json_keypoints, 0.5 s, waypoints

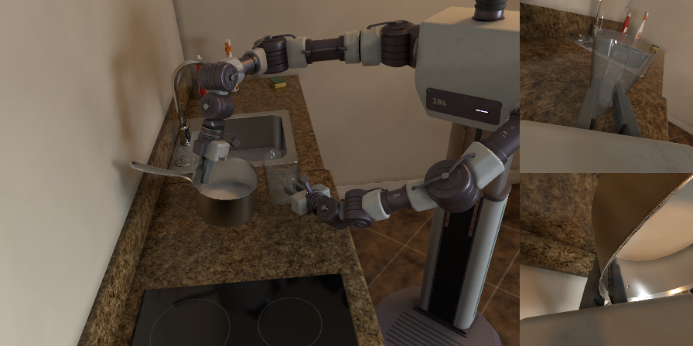R 595 -512 1100, 39 -7 -92, 0 100 -7, 8. L 361 -392 1004, -28 -95 -17, -96 28 0, 21. Camera 1147 329 1757, -57 -62 -54, -69 72 -9
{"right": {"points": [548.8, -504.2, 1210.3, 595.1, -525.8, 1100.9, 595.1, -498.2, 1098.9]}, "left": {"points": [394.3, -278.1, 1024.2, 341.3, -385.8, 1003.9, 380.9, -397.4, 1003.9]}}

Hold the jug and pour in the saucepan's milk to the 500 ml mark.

{"right": {"points": [547.6, -474.8, 1270.0, 599.6, -483.9, 1161.8, 593.5, -464.6, 1159.1]}, "left": {"points": [393.3, -278.1, 1024.8, 350.6, -388.7, 1004.1, 369.8, -394.3, 1004.1]}}
